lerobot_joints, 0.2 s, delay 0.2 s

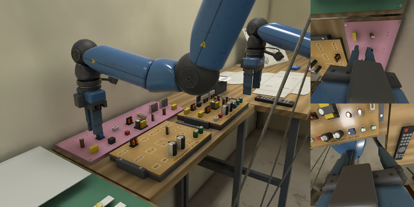R joints 13 -32 137 0 -105 -13, 230 -250 94, 0 0 -100, 0 -100 0, 94. L joints 10 14 88 0 -103 67, 515 290 62, -1 0 -100, 97 -23 -1, 23. Torso joints 744. Camera -67 723 382, 59 -74 -34, -79 -61 -4
{"right_j1.pos": 13.0, "right_j2.pos": -32.2, "right_j3.pos": 137.4, "right_j4.pos": 0.0, "right_j5.pos": -105.1, "right_j6.pos": -13.0, "right_grip.pos": 100, "left_j1.pos": 9.6, "left_j2.pos": 14.2, "left_j3.pos": 88.1, "left_j4.pos": -0.2, "left_j5.pos": -102.6, "left_j6.pos": 67.3, "left_grip.pos": 25, "t1.pos": 744.2}

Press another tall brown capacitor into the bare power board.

{"right_j1.pos": 13.1, "right_j2.pos": -32.3, "right_j3.pos": 137.4, "right_j4.pos": 0.0, "right_j5.pos": -105.1, "right_j6.pos": -13.1, "right_grip.pos": 100, "left_j1.pos": 12.7, "left_j2.pos": 20.1, "left_j3.pos": 77.7, "left_j4.pos": -0.1, "left_j5.pos": -97.8, "left_j6.pos": 77.1, "left_grip.pos": 25, "t1.pos": 744.2}
